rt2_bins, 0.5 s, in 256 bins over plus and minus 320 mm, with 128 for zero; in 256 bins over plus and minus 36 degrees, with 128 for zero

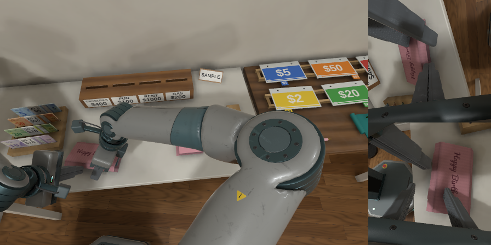R 481 -39 859, -20 46 -86, 98 3 -21, 62. L 459 25 860, 41 3 -91, -91 -3 -41, 0. Base. Camera 320 -347 1487, 49 9 -87, 15 -99 -2

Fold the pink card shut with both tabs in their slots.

0 128 128 128 128 128 128 131 145 135 132 124 196 127 64 128 128 128
